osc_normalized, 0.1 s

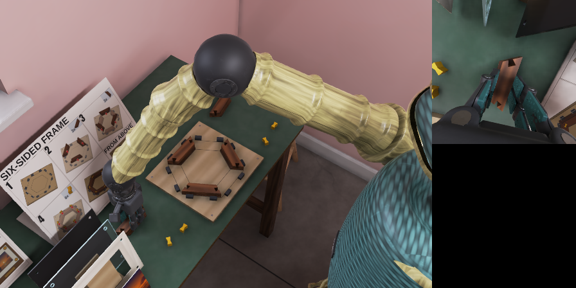R 751 -16 31, 1 0 -100, 97 -24 0, 29. Base. Camera 291 537 1314, 20 -56 -81, -94 -34 0

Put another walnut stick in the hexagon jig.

[-0.001, -0.014, 0.075, 0.000, 0.001, 0.014, 0.73, 0.000, 0.000, 0.000]
